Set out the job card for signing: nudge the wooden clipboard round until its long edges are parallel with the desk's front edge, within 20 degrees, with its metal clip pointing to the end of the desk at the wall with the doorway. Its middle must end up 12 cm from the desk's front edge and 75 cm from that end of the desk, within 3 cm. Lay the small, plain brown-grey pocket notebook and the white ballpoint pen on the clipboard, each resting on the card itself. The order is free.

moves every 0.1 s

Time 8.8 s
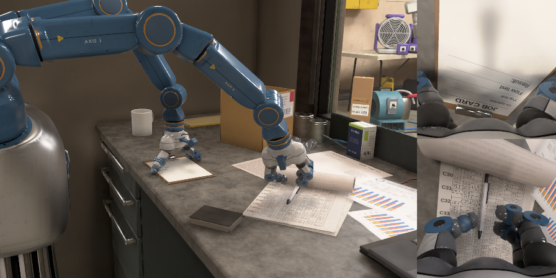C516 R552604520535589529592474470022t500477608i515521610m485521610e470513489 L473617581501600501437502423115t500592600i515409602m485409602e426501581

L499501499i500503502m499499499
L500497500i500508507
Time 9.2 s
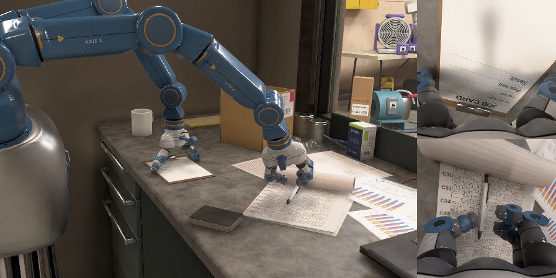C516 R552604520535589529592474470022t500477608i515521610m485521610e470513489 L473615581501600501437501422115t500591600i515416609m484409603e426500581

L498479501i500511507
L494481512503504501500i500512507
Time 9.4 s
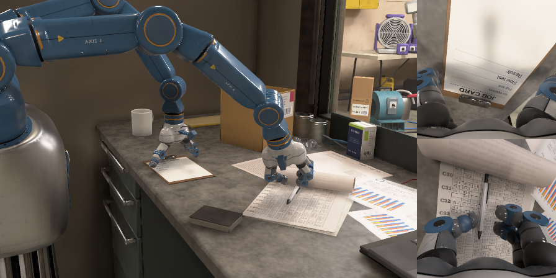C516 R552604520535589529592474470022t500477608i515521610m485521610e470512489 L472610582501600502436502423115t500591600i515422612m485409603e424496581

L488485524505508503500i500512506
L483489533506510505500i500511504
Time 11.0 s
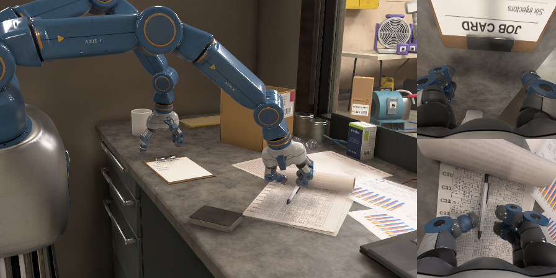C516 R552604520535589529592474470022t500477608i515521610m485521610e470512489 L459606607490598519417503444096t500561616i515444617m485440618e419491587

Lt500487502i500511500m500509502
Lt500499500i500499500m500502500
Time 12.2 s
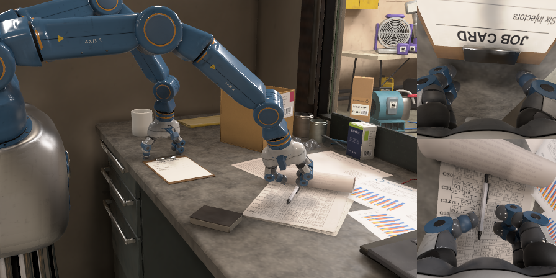C516 R552604520535589529592474470022t500477608i515521610m485521610e470512489 L461613605490598519417503444090t500557616i515445617m485444617e421497587

L512501481500503500500
L514500477500503500500
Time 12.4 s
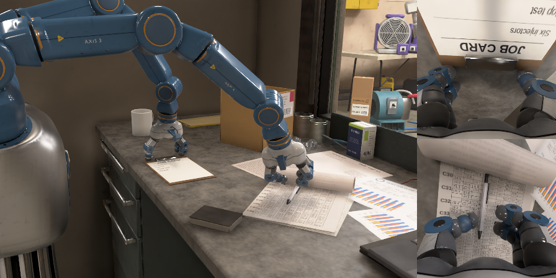C516 R552604520535589529592474470022t500477608i515521610m485521610e470512489 L464613601491598519416503446091t500557616i515444617m485444617e423497585

L514500477500504500500
L513500479500504500500i501500500
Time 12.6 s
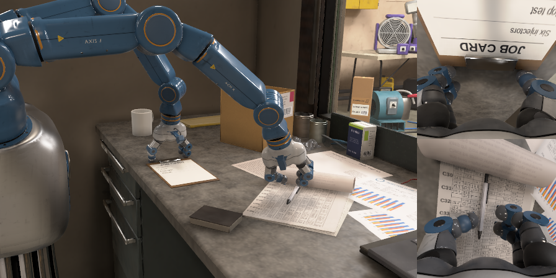C516 R552604520535589529592474470022t500477608i515521610m485521610e470512489 L467613596491598519414503448091t500557616i515444617m485444617e425498582

L511500482500503500500
L507500487500502500500
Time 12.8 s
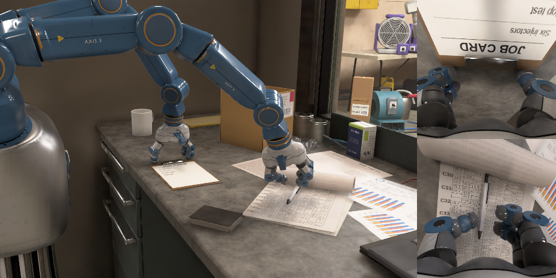C516 R552604520535589529592474470022t500477608i515521610m485521610e470512489 L469613592492598520414503450091t500557616i515444617m485444617e426498579

L503500494
Li501500501
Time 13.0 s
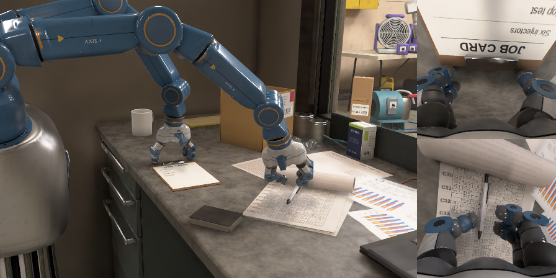C516 R552604520535589529592474470022t500477608i515521610m485521610e470512489 L470613591492598520413503450091t500557616i515444617m485444617e427498578

L500500500
hold
L500499500t500503500i501495500m500496500
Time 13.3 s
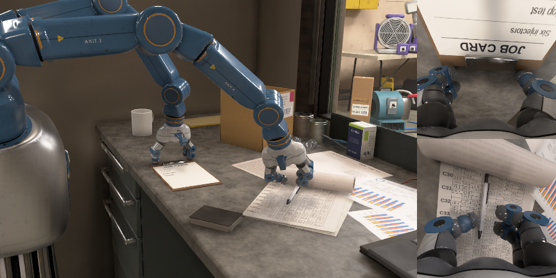C516 R552604520535589529592474470022t500477608i515521610m485521610e470512489 L470613591492598520413503450091t500558616i515444618m485444617e427498578

R500504500 L499496502t500509500i501489500m500491500
R500507499 L497489504t500514500i501484499m500488501
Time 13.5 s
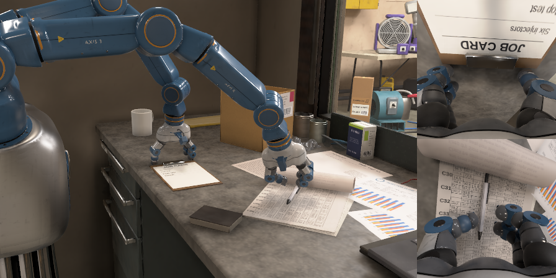C516 R552606520535589529592474470022t500477608i515521610m485521610e470513489 L469612592492598520413503450101t500562616i516438618m485439618e427498578

R499509499 L493477507t500514497i500483496m500485497
R500509499500499500500 L488467510499501500500t500517493i499483492m500483493
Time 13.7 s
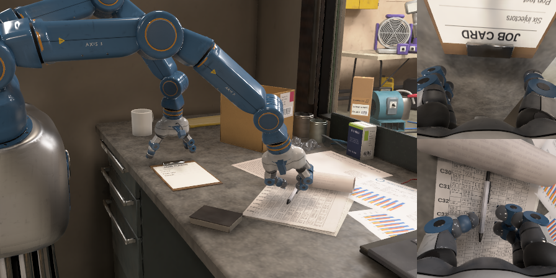C516 R552608520535589529592474470022t500477608i515521610m485521610e470515489 L468606594492598519413503451115t500571615i516428616m485431617e425494579

R500508499 L480460517497504500500t500518488i499483489m500480489
R499508499 L473458524495508500500t500518485i500483487m500480486
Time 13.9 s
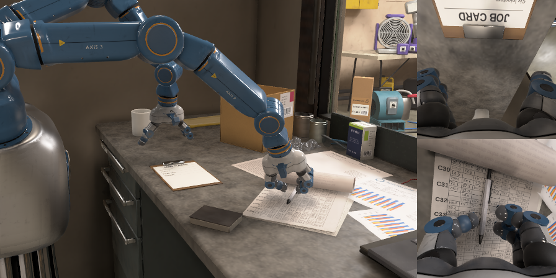C516 R552610519534589529592474470022t500477608i515521610m485521610e471518489 L461594599494598516410501456115t500584607i515416609m485416609e414482585

R499507500 L467463530493511499500t500513489m500486489
R500506500 L463470532491513499500
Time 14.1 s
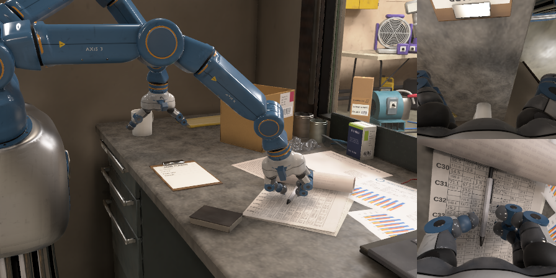C516 R552611519534589529592474470022t500477608i515521610m485521610e471518488 L455589604496599512407501463115t500589602i515412605m485412606e409479589

R500505500 L463476532491514499500i500496497
R500504500 L467480530492513499500m500497497
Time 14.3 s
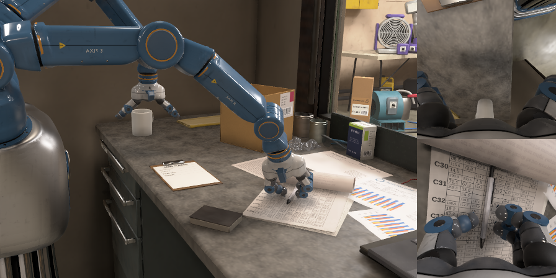C516 R552612519534589529592474470022t500477608i515521610m485521610e471520488 L447584611498600506404499473115t500591600i516409603m485412605e398474595

L473484524493511498500
L479488518495508499500
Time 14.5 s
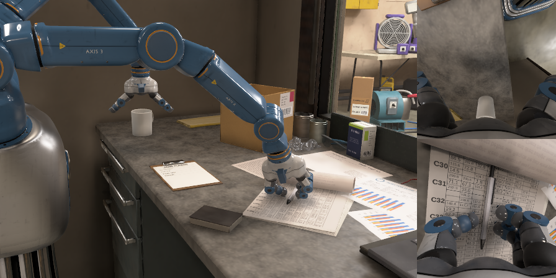C516 R552613519534589529592474470022t500477608i515521610m485521610e471520488 L442581616500600501402500480115t500591600i515409602m485411605e390473599

L488493510497504500500
hold
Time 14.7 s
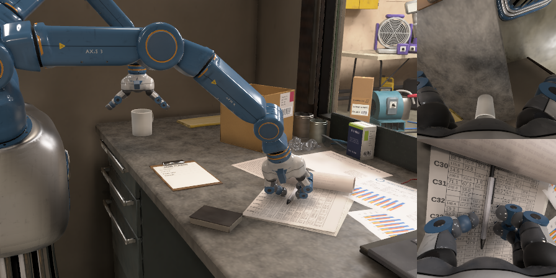C516 R552613519534589529592474470022t500477608i515521610m485521610e471520488 L440580618500600500402500482115t500591600i515409602m485410604e387472601

hold
L500500499500500500500
Rt500503500i500496500m500496500
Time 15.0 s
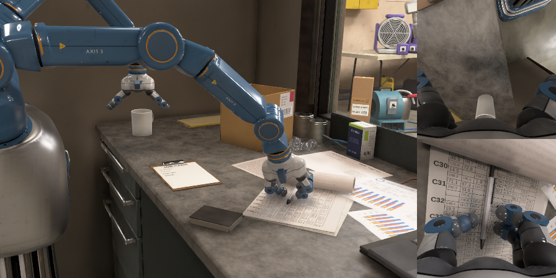C516 R552613519534589529592474470022t500477608i515521610m485521610e471520488 L440580618500600500402500483115t500591600i515409603m485410604e387472601

Rt500505500i500495500m500495500
Ri500495500m500495500
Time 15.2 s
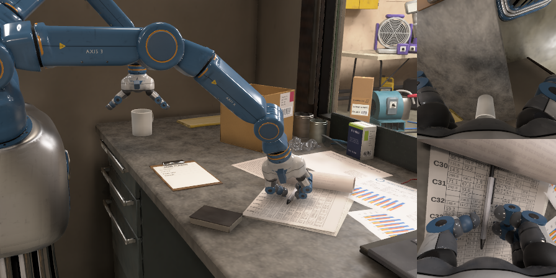C516 R552613519534589529592474470016t500480608i515519610m485519610e471520488 L440580618500600500402500482115t500591600i515409603m485410604e387472601

Rt500505500i500494499m500494499
Rt500505500i500494500m500494500
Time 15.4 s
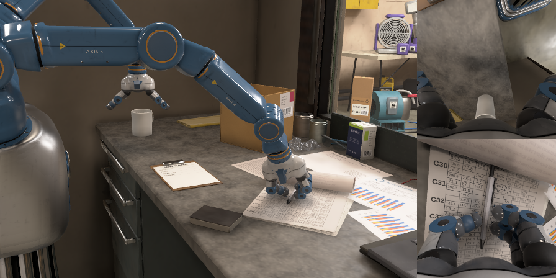C516 R552613519534589529592474470011t500483608i515516610m485516610e471520488 L440580618500600500402500482115t500591600i515409603m485410604e387472601

Rt500505500i500494501m500494501
Rt500505500i500494502m500494502
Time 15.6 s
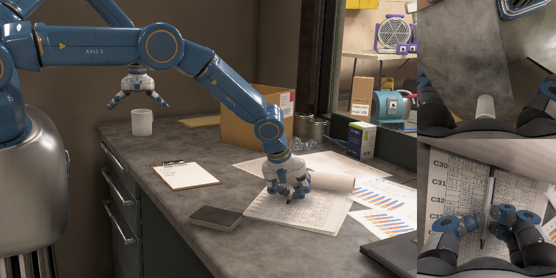C516 R552613519534589529592474470005t500485608i515513610m485513610e471520488 L440580618500600500402500482115t500591600i515409603m485410604e387472601

Rt500505500i500493501m500493501
Rt500505500i500494500m500494500
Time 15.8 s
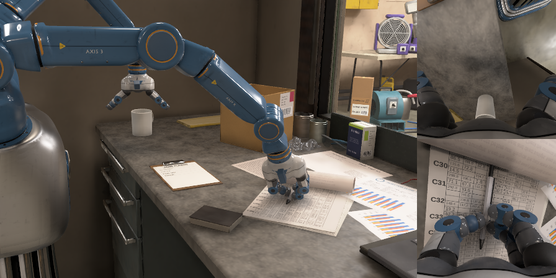C516 R552613519534589529592474470000t500488608i515510612m485510612e471520488 L440580618500600500402500482115t500591600i515409603m485410604e387472601

R499501499t500501500i500499500m500499500
Rt500501498i500499499m500499499
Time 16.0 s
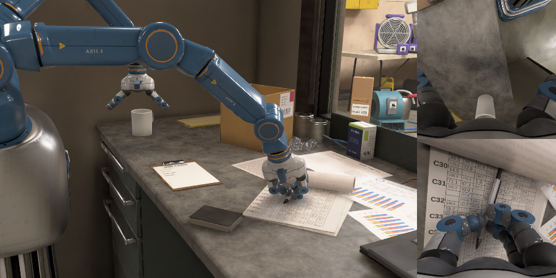C516 R552613519535589529592474470000t500489608i515508611m485509612e471520488 L440580618500600500402500482115t500591600i515409603m485410604e387472601

R499501500m500499498
Rt500502498i500498499m499497499
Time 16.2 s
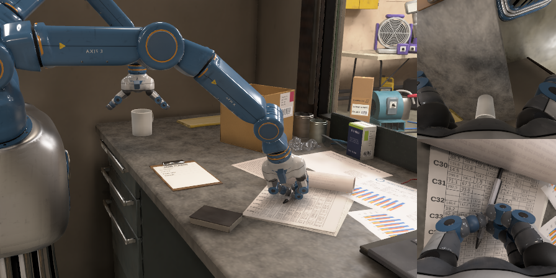C516 R552613519534589529592474470000t500489607i515508611m485510611e471520488 L440580618500600500402500482115t500591600i515409603m485410604e387472601

hold
hold
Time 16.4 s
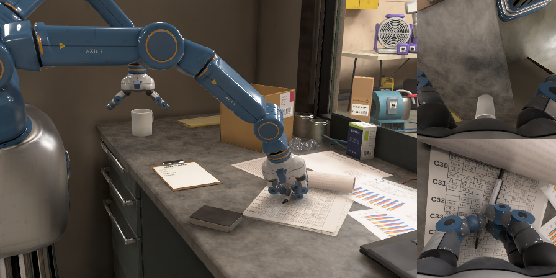C516 R552613519535589529592474470000t500489607i515507611m485509612e471520488 L440580618500600500402500482115t500591600i515409603m485410604e387472601

hold
hold
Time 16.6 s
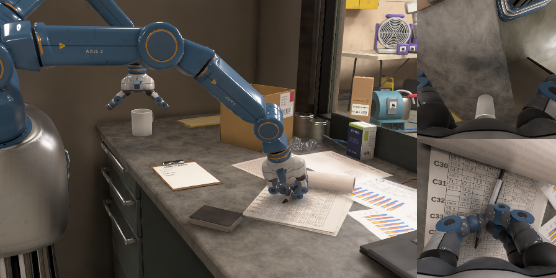C516 R552612519535589529592474470000t500489607i515507610m485509612e471520488 L440580618500600500402500482115t500591600i515409603m485410604e387472601

Rm500497498
hold
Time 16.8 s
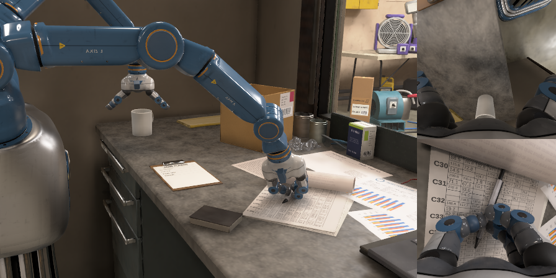C516 R552612519535589529592474470000t500489607i515507610m485509612e471520488 L440580618500600500402500482115t500591600i515409603m485410604e387472601

hold
R499497499
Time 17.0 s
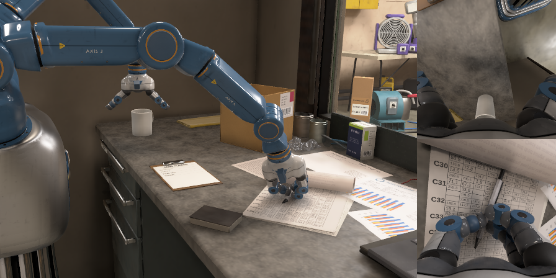C516 R552612519534589529592474470000t500489607i515507610m485509612e471520488 L440580618500600500402500482115t500591600i515409603m485410604e387472601

R499492498
R498487497
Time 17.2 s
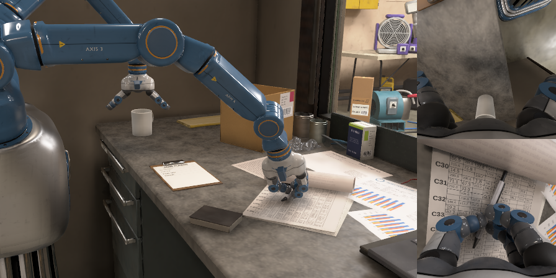C516 R552610519534589529592474470000t500489607i515507610m484509612e471518488 L440580618500600500402500482115t500591600i515409603m485410604e387472601

R496485496t500501500i500501501
R495482494
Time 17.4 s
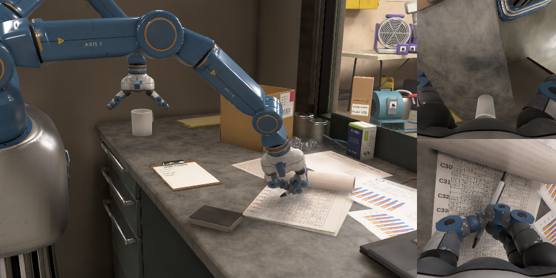C516 R551607518535589529592474470000t500489608i515507611m484509612e471514488 L440580618500600500402500482115t500591600i515409603m485410604e387472601

R494482493
R496488495
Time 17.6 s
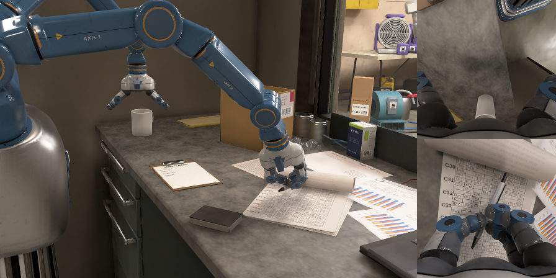C516 R549603516535589529592474470000t500489608i515507611m484509612e470509486 L440580618500600500402500482115t500591600i515409603m485410604e387472601

hold
R499500500500499500500 L500500500
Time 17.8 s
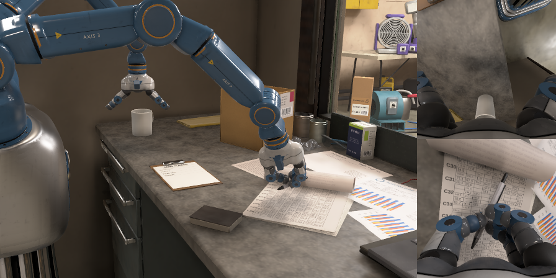C516 R549603516534589529592474471000t500489608i515507611m484509612e470508486 L440580618500600500402500482115t500591600i515409603m485410604e387472601

hold
hold
hold
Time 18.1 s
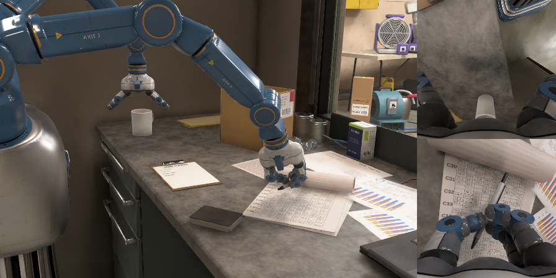C516 R549603516534589529592474471000t500489608i515507611m484509612e470508486 L440580618500600500402500482115t500591600i515409603m485410604e387472601

hold
R495497504500497500500
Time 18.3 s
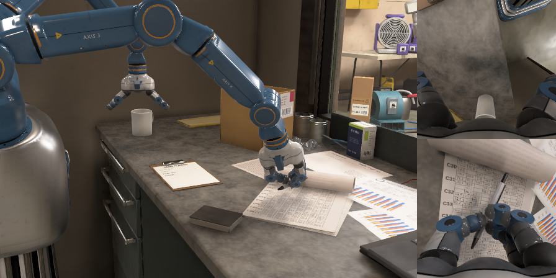C516 R549603516534589529592474472000t500489608i515507611m484509612e470508486 L440580618500600500402500482115t500591600i515409603m485410604e387472601

R488495510499494501500
R482492515498491501500
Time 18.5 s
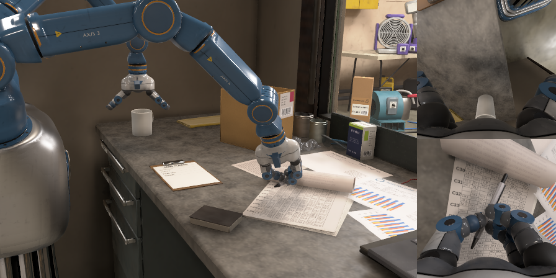C516 R546602519532590530594474477000t500489608i515507611m484509612e470506486 L440580618500600500402500482115t500591600i515409603m485410604e387472601

R478491518498488501500
R475490521498486501500
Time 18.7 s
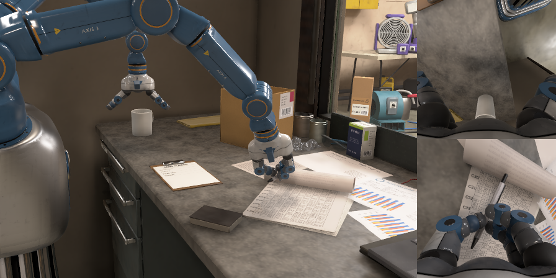C516 R541600523528590532596475487000t500489608i515507611m484509612e469502487 L440580618500600500402500482115t500591600i515409603m485410604e387472601

R471490524498484502500t500502499m502498499
R470491526498483502500
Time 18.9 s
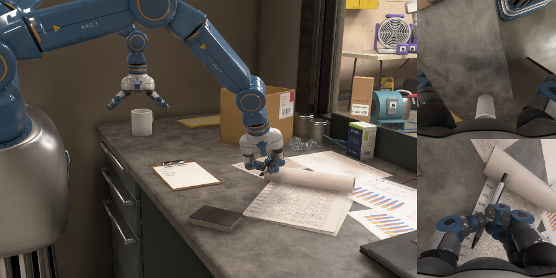C516 R534598528523591534597476499000t500489608i515507611m484509612e467498489 L440580618500600500402500482115t500591600i515409603m485410604e387472601

R469494526498483502500
R470498525499483501500
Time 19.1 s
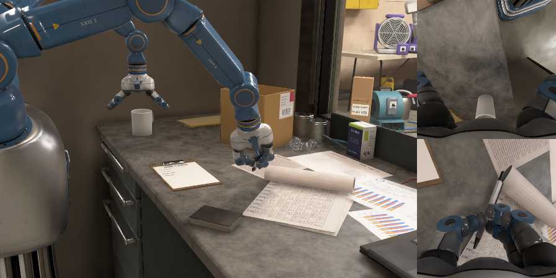C516 R527597534518592535596477512000t500489608i515507611m485509612e466496490 L440580618500600500402500482115t500591600i515409603m485410604e387472601

R469500525500483501500
R470501525500483501500
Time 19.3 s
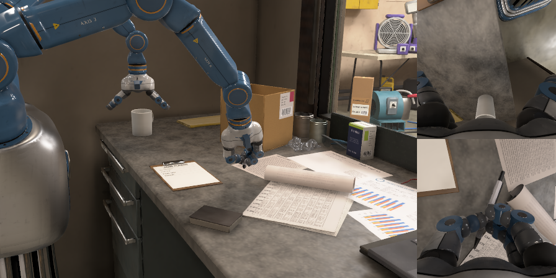C516 R521597539513592537594477525000t500489608i515507611m485509612e465494491 L440580618500600500402500482115t500591600i515409603m485410604e387472601

R470501526500482501500
R469502526501482501500
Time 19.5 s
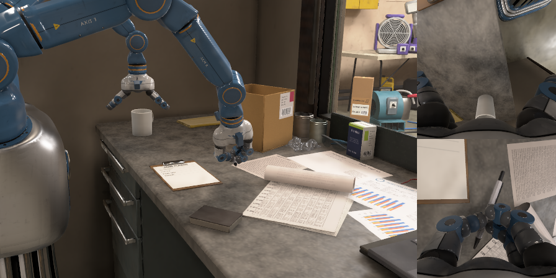C516 R514597545507592538590478538000t500489608i515507611m485509612e464494493 L440580618500600500402500482115t500591600i515409603m485410604e387472601

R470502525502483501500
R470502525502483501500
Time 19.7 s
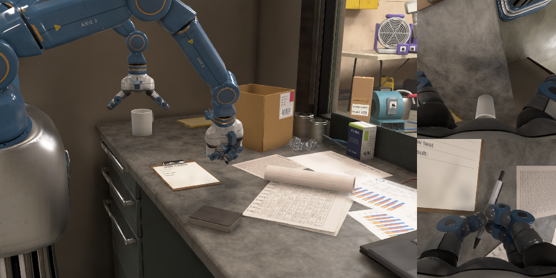C516 R508598551501591540585478548000t500489608i515507611m485509612e464494494 L440580618500600500402500482115t500591600i515409603m485410604e387472601

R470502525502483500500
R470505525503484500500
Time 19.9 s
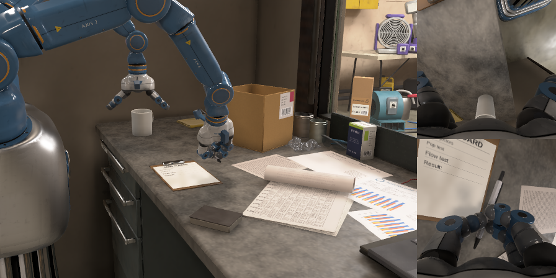C516 R501599556496591542577477559000t500489608i515507611m485509612e463495495 L440580618500600500402500482115t500591600i515409603m485410604e387472601

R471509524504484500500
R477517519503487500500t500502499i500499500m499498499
